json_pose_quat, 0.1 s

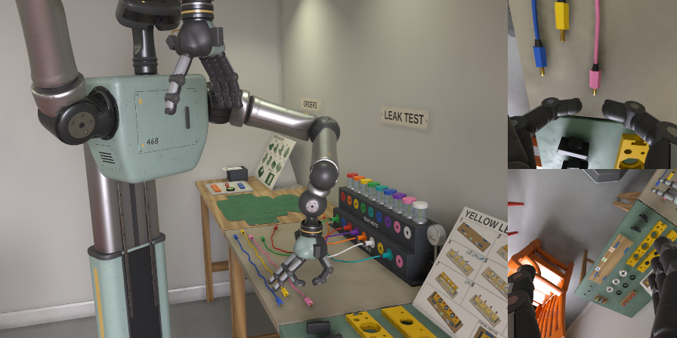R 456 -165 583, 0 0 -100, 0 100 0, 126, tips 0 -75 145, 23 74 147, 0 74 147, -23 74 147. L 419 219 58, -3 -5 -100, 57 82 -6, 20, tips 0 19 129, 23 -103 129, 0 -18 131, -23 -103 129. Base. Camera 1112 -753 628, -66 73 -20, 75 66 -4
{"right": {"position": [0.456, -0.165, 0.583], "rotation": [0.001, 0.000, -1.000, 0.000], "gripper": 0.126, "thumb": [0.000, -0.075, 0.145], "index": [0.023, 0.074, 0.147], "middle": [0.000, 0.074, 0.147], "ring": [-0.023, 0.074, 0.147]}, "left": {"position": [0.419, 0.219, 0.058], "rotation": [0.009, -0.297, -0.954, 0.029], "gripper": 0.020, "thumb": [0.000, 0.019, 0.129], "index": [0.023, -0.103, 0.129], "middle": [0.000, -0.018, 0.131], "ring": [-0.023, -0.103, 0.129]}, "base": [0.000, 0.000, 0.000]}

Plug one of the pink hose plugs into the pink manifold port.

{"right": {"rotation": [0.001, 0.000, -1.000, 0.001]}, "left": {"position": [0.416, 0.221, 0.051], "rotation": [0.010, -0.293, -0.956, 0.029], "gripper": 0.019, "index": [0.023, -0.102, 0.129], "ring": [-0.023, -0.102, 0.129]}}
